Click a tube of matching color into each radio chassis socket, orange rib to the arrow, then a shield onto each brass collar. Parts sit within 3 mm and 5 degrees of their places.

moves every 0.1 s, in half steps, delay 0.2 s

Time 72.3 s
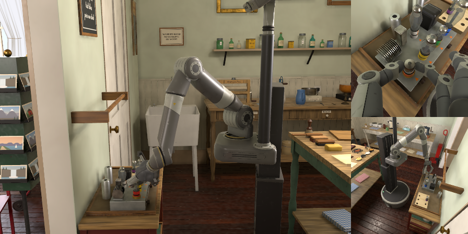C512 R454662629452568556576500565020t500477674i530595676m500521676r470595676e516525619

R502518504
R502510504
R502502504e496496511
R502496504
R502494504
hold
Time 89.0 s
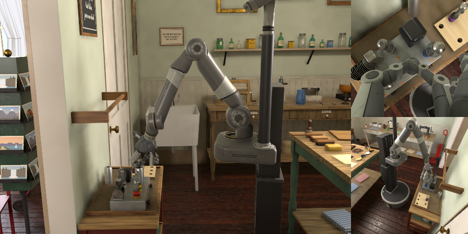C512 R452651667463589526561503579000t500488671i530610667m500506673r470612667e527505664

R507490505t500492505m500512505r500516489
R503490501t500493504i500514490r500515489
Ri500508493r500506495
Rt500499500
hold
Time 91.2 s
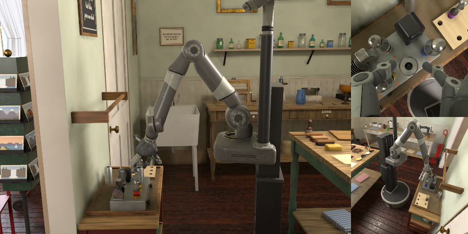C512 R454656668466590527562500579059t500458676i530624657m500540678r470625657e524507664

hold
hold
Rt500509500m500491500
Rt500502500m500497500
Rt500506499i500497503m500492499r500498501
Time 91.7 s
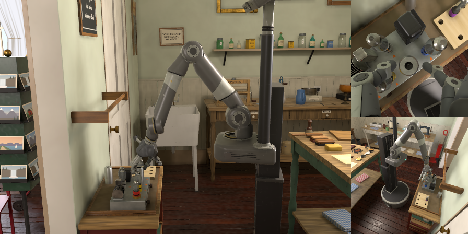C512 R454657668465590527562500579059t500458676i530624657m500540678r470625657e523508663

Rt500506500i500501500m500495500r500500499
Rm500495500r500501499
Rt500500499m500496500
Rt500504499i500498502m500495499r500499501
Rt500508498i500494505m500488497r500493506
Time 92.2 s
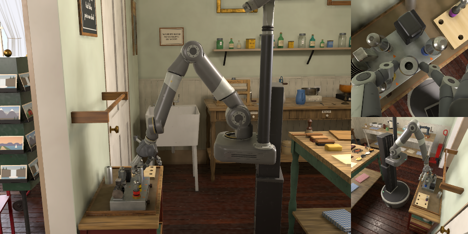C512 R454657668465590527562500579044t500464676i530625657m500532678r470624657e523508663

Rt500512497i500492506m500484495r500493506
Rt500512497i500492506r500492506
Rt500514497i500492506m500483495r500492506
Rt500513497i500492505r500492506
Ri500492505r500492505
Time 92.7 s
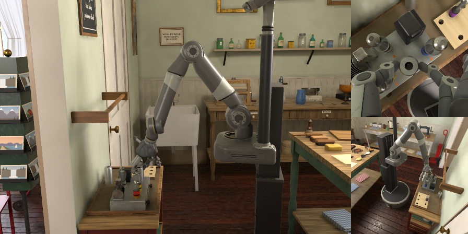C512 R454657668466590527562500579041t500465676i530617663m500529678r470617663e522508663

Ri500492505r500492505
Ri500492505r500492505
Ri500492505r500492505
R501498502i500492504r500492505
Ri500492504r500493503
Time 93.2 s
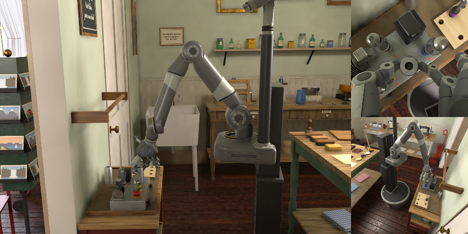C512 R454657668465590527562500579041t500466676i530604671m500530678r470605671e522508663

hold
hold
R500496500i500498501r500498501
hold
R501496502
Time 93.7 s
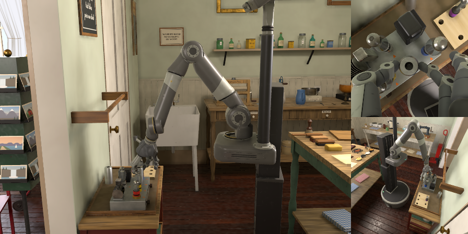C512 R454657668466590527562500579041t500466676i530596676m500529678r470597675e523508663

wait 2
R500498500t500507499m500491498
R500500500t500501500m500500501
Rt500498500m500501500
R501494502t500497500m500502500
R499476503t500496499m500503499
R497452504501498502500t500492500i500508496m500509500r500509496
R484434513502496504500i500517491r500517491
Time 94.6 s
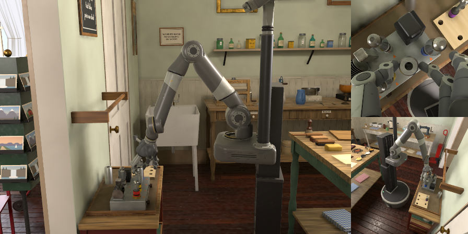C512 R454656668466590527562500579046t500463676i530595676m500532678r470595676e523508663

R468428525505494504500t500496500i500517490r500517490
R447440541506490508500t500499500i500516489r500515490
R434458551506490508500i500514489r500513490
R426474558505490509500i500511491r500511491
R421486560505488511500r500508494
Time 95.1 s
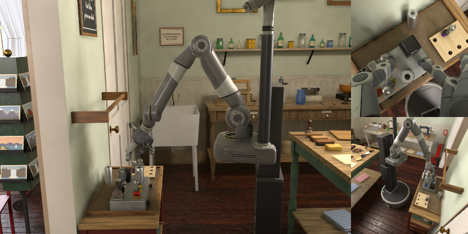C512 R445640675459587528557500582060t500457676i530614665m500540678r470615665e533502666

R421496560506488512500i500504497e469524527
R421502560506488512500r500502498
R423508560506488512500
R423516560506488512500
R427532555505488513500
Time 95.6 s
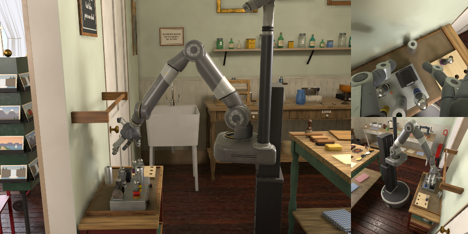C512 R423637692449581528547500588060t500457676i530625657m500540678r470624657e526507674

R434548551504490512500e452558560
R452570538505490511500e456568585
R471580522504490512500e464574592
R486572507501492511500e475566580
R496554500501496506500e487550558
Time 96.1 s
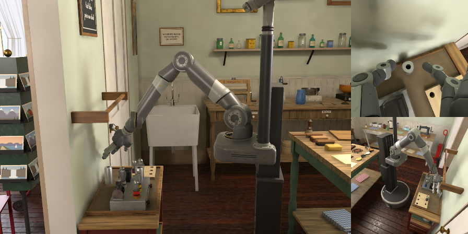C512 R407650705439575526538499592060t500457676i530624657m500540678r470624657e513521686

R500530496500498504500e495528534
hold
hold
hold
R500514500
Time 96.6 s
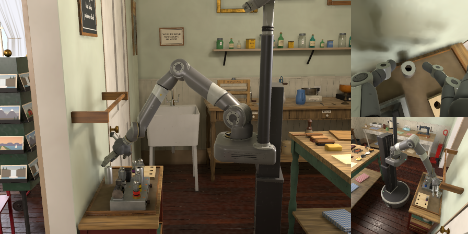C512 R406660706435572524536500593060t500457676i530624657m500540678r470624657e510531698

R500528500
R500536500
R500536500
R500528500
R502522499
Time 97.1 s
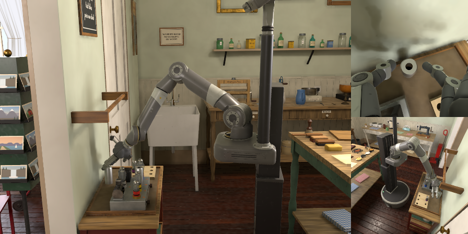C512 R406666705435572524535500594060t500457676i530624657m500540678r470624657e508535700

R500512500
R500508500
hold
hold
hold
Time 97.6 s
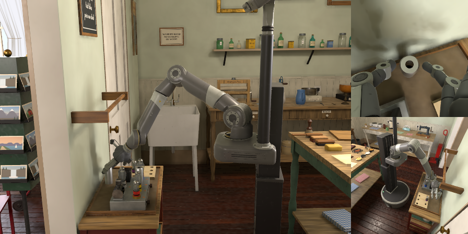C512 R406670705435572524535500593060t500457676i530624657m500540678r470624657e506540702

Rt500508500m500491500
Rt500501500m500498500
Rt500505499i500497502m500493499r500497503
Rt500505500i500501500m500495500r500501500
hold
Rt500505500m500496500
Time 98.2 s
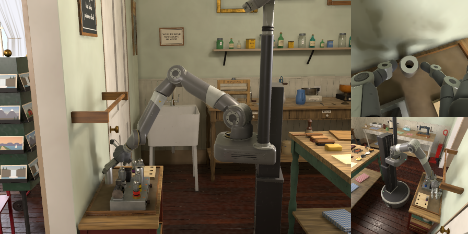C512 R406670705435572524535500593051t500461676i530623658m500535678r470623658e506540702

Rt500501500m500499500
Rt500502500i500499501m500495499r500498501
Rt500505499i500494505m500490498r500495504
Rt500507498i500493506m500487496r500493506
R500488500t500508498i500492506r500492506
R500466500t500509498i500492506m500488497r500492506
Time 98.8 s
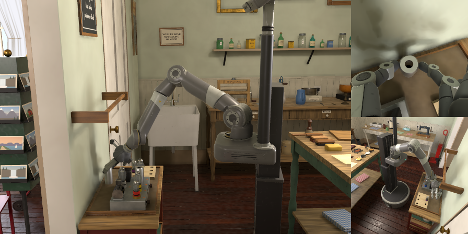C512 R406670705435572524535500593043t500464676i530622659m500530678r470622659e506540702

R500440500i500492506r500492506
R500418500502502499500i500492505r500492505
R500404500i500492505r500492505
R501398497500504500500i500492505r500492505
R504398495i500492505r500492505e541430439
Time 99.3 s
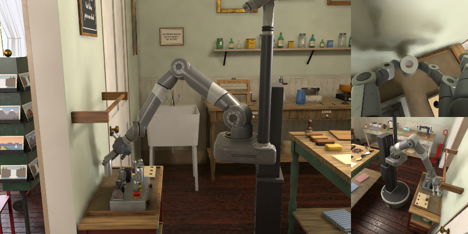C512 R405656705435572525536500593042t500465676i530610668m500530678r470610668e510530697

R507400487499504498500i500492505r500492505e542434432
R517412471501504497500i500491504r500491504
R530426449502504499500
R544448433500506500500i500495502r500495502
R553468424
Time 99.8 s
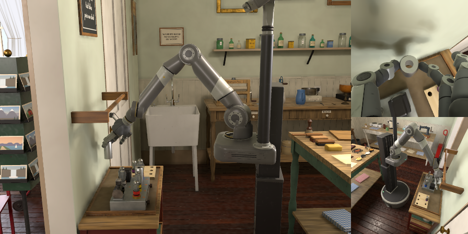C512 R409628699436572527540500592042t500465676i530596675m500530678r470596675e524509677

R555484418502504499500
R556494416502506499500
R557500413
R557502413499504498500
R556504416499504498500
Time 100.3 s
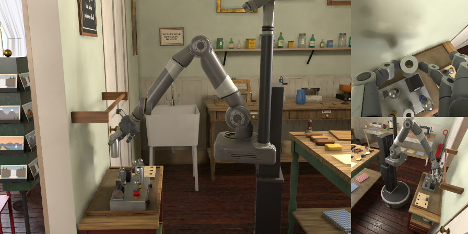C512 R423622679437572530544500590042t500465676i530595676m500530678r470594676e533502667

R555502414502504499500
R557502413502504499500
R556502416499506498500
R556504416
R556508416500504500500
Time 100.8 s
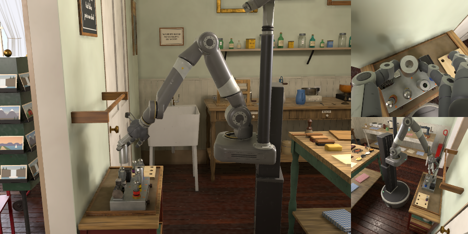C512 R438623656438572533547500588042t500465676i530595676m500530678r470594676e540498658

R554514416500504500500
R550526421
R538536438502502499500
R524542463
R511534481
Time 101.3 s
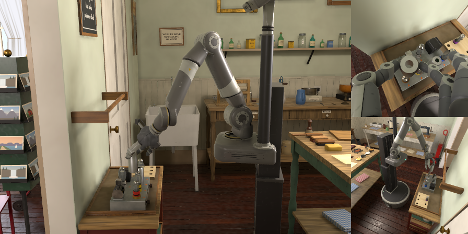C512 R452627633440572535550500587042t500465676i530595676m500530678r470594676e540498649

R504516495497500499500
hold
hold
hold
R499532498t500518495i500505498m500473490r500506498e469518496
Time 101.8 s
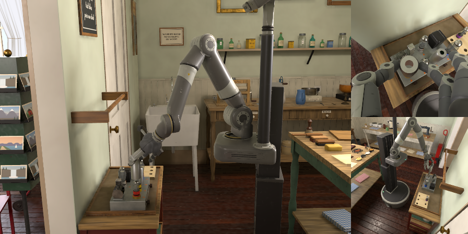C512 R455633630440572535550500586042t500465676i530595676m500530678r470594676e535501646

R500562500502502499500t500531488i500507497m500454478r500507497e444536486
R496570497504502498500t500541481i500504498m500442465r500504498
R496560493505500497500i500499500m500442465r500498500
R498552492507500496500i500496502m500441464r500496501
R496548493509500495500r500496502
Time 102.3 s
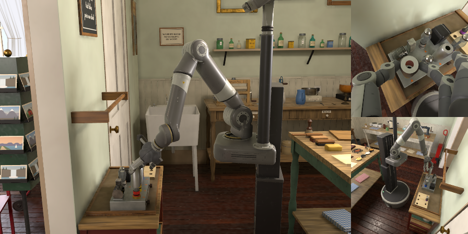C512 R454645629441572537551498586039t500468675i530600674m500530678r470600674e526507643

R496536493t500539483i500497501
R499522498
R501512502
R501508502
R502504504
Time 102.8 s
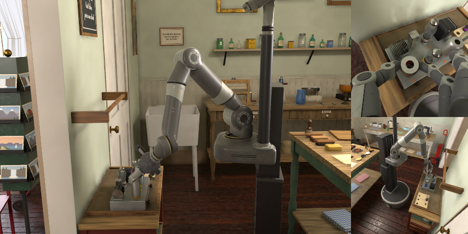C512 R454655628443572540551493586039t500468675i530595676m500530678r470595676e517516637

R505502506
R505502509496500502500
R505504509491500505500
R504506507491500505500
R502504504495500503500
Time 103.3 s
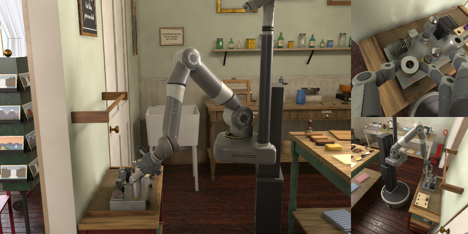C512 R454656629442572538551495586039t500468675i530595676m500530678r470595676e516516637

R500504500496500502500
hold
hold
hold
R500508500
R500516500
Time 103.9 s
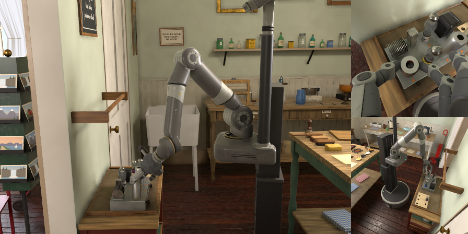C512 R455657630440572535551500586039t500468675i530595676m500530678r470595676e516516638

R500520500
R503524501
R501526502
R501526502
R501524502
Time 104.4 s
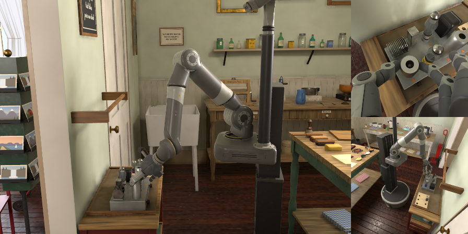C512 R455659630440571536551500586039t500468674i530595676m500530677r470595676e515518637

hold
Rt500539482i500500501m500442466r500499500
R501520502
R501518502
R501514502
R501506502
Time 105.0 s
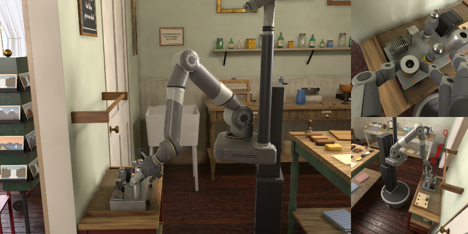C512 R455659630440571536551500586038t500468674i530595676m500530677r470594676e514519637

R501500502
R501494502
R501494502
hold
hold
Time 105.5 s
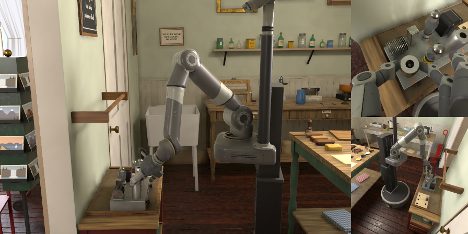C512 R455659630441572536551500586038t500468674i530595677m500530677r470594676e515518638

R501496502t500521493m500467487
R501498502t500501500m500499500
Rt500499500m500501500
R500494500t500498500m500502500
R503474501t500497500m500503500
R507450501t500492500i500509496m500508500r500509496e534466519
R525428501501502502500t500483500i500517491m500516500r500516491e555450519
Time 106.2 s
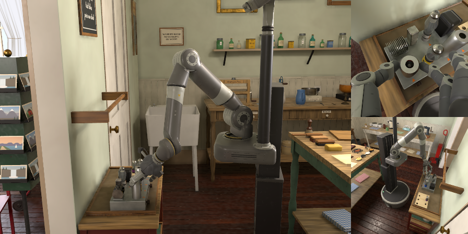C512 R455658630440572536551500586044t500465675i530595677m500532678r470594676e515517638

R546420501501504502500i500517490m500513500r500517491e573444515
R566426498503506501500t500491501i500514491m500509500r500516490e581446510
R580438499503506501500i500511492r500513491
R585446499501506502500i500511491r500512491
R583450500502506504500i500507494r500509493
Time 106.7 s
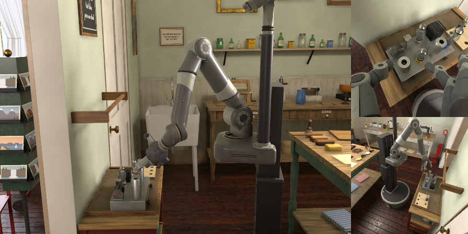C512 R464640630440571537553500585073t500450675i530612667m500547678r470612667e532504642

R571462502503506501500i500505496
R552474501i500505496
R527488500502502499500
hold
Ri500502498
